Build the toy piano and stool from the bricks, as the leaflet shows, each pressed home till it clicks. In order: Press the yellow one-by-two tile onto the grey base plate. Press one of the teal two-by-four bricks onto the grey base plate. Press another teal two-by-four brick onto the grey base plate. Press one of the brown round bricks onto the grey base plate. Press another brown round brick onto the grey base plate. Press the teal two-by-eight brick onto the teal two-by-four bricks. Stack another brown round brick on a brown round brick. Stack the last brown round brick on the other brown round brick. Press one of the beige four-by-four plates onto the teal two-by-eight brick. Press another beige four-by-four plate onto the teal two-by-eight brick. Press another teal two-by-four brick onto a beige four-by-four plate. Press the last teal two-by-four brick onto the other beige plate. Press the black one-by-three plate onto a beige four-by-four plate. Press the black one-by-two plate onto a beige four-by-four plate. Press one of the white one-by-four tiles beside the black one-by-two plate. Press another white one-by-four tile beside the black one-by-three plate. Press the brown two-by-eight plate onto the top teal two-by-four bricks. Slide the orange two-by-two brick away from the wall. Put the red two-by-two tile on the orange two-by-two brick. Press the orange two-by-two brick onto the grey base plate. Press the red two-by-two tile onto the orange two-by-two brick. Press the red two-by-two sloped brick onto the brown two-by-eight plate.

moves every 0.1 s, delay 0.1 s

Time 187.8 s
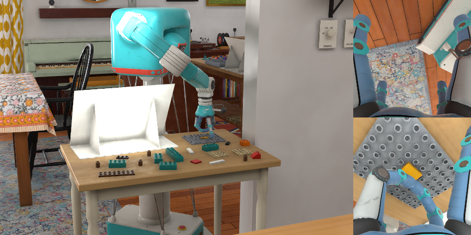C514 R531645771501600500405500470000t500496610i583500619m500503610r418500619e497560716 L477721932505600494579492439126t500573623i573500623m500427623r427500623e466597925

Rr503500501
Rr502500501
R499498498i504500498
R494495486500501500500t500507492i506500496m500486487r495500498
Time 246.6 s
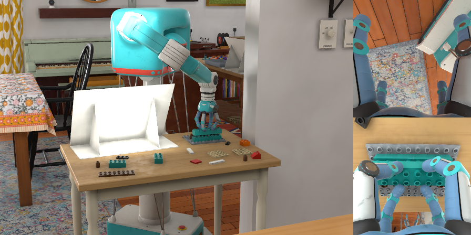C514 R533639766500600501411500545039t500474622i527500622m500527622r474500622e496554712 L477721932505600494579492439126t500573623i573500623m500427623r427500623e466597925

hold
R499501500
R498502500
R499503500
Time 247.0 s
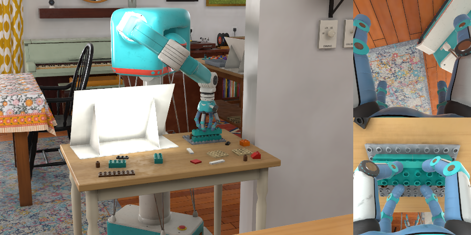C514 R533640766500600501411499545039t500474622i527500622m500527622r474500622e496554712 L477721932505600494579492439126t500573623i573500623m500427623r427500623e466597925

R500503500
hold
hold
R500503500
R500506500
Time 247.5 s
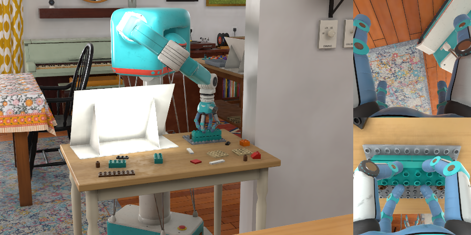C514 R533641766500600501411500545039t500474621i527500622m500527622r474500622e496555712 L477721932505600494579492439126t500573623i573500623m500427623r427500623e466597925

R500509500
R500511500
R500512500
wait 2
R500514500
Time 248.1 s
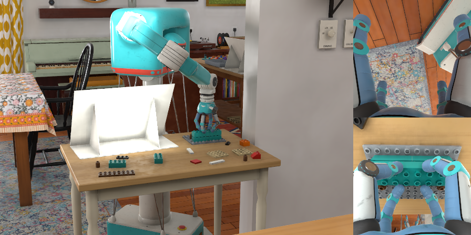C514 R533641766500600500411500545039t500474621i527500622m500527622r474500622e496556712 L477721932505600493579492439126t500573623i573500623m500427623r427500623e466597925

R499516500500500499500
R499516500501500496500
R499515500503500493500
R499514500503500494500
R500513500502500498500
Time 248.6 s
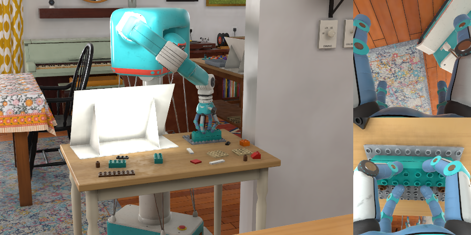C514 R532642766506600501411505545040t500474621i528500622m500527621r474500622e494556711 L477721932505600493579492439126t500573623i573500623m500427623r427500623e466597925

R501513500500500504500
R501513500498500508500
R501512500497500510500
R500512500497500511500
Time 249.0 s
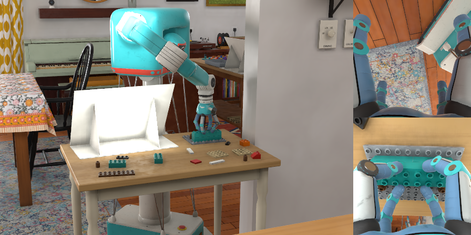C514 R533642766502600501411502545040t500474621i528500622m500527621r474500622e495556712 L477721932505600493579492439126t500573623i573500623m500427623r427500623e466597925

R499512500498500508500
R498512499499500504500
R498513499502500496500
R497513499504500490500
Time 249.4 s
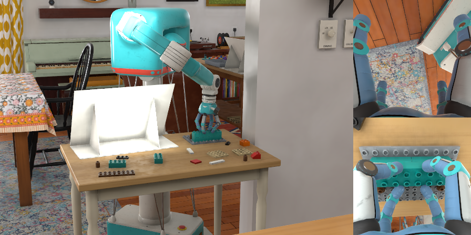C514 R533642766495600498411497545039t500474620i527500622m500527622r474500621e498556715 L477721932505600493579492439126t500573623i573500623m500427623r427500623e466597925

R498512499504500491500
hold
R499508500499500503500
R500504500498500506500e510498507
